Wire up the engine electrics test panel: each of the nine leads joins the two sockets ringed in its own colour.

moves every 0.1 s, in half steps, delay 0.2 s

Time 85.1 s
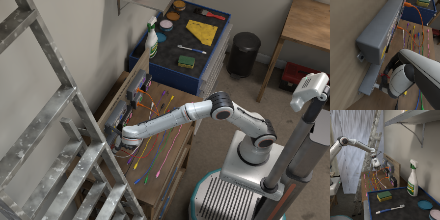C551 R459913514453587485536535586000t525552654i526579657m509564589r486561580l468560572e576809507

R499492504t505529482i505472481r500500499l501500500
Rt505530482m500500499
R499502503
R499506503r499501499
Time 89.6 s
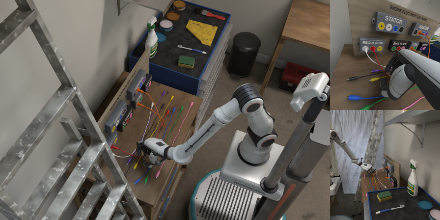C551 R491921504456589493452483586014t524542654i525592657m508562606r486557594l470555584e601792504

R467522483482514491500
R475530487485512492500
R485538492488508495500
R492534496
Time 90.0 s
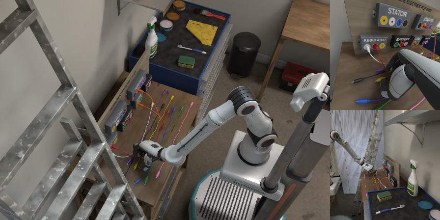C551 R485926500460590486459496591017t524540654i524594657m508562606r486557594l470555584e594796503

R500526500
R504512501
Rt500504501i500498501
R504508501t500506501i500496501
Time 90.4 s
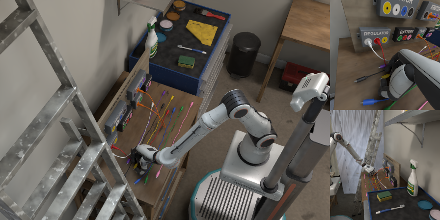C551 R483932499460590484462500592017t524540654i524594656m508562606r486557594l470555584e590798502

hold
Ri500495500
Ri500501500
Ri500501500
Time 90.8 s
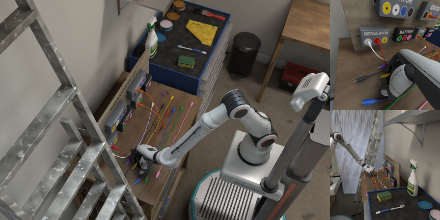C551 R483931499460590484462499592011t525545655i524593656m508562605r486557594l470555584e590798502

Rt499501500
Rt499502500
hold
Ri499501501
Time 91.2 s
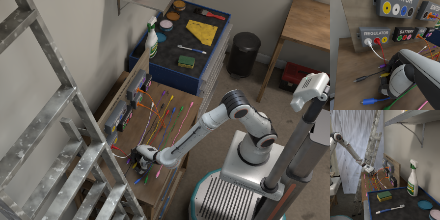C551 R483932499460590484462500592010t525547654i525593656m508562606r486557594l470555584e590798502

hold
Rt499502501
hold
hold
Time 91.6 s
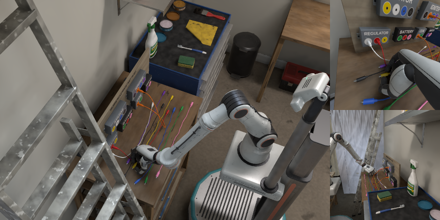C551 R483932499460590484461500592009t525548654i524594656m508562606r486557594l470555584e590798502

hold
Rt499501500
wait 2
Rt499501500
Rt499497500
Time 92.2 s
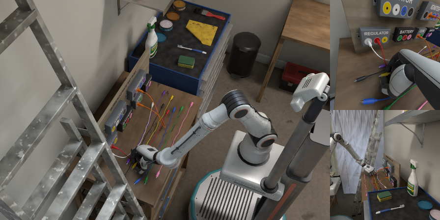C551 R483932499460590484461500592008t525549654i524594656m508562606r486557594l470555584e590798502

Rt500501499i501496499m500500498r500501498l500500499
Rt500505497i501492497m500499495r500500496l500500496
Rt501510496i502489496r500500496l501500496
Ri501491497m501500495r500500496l501501496
Rt500506498i501493499m501500495r500500496l501501496
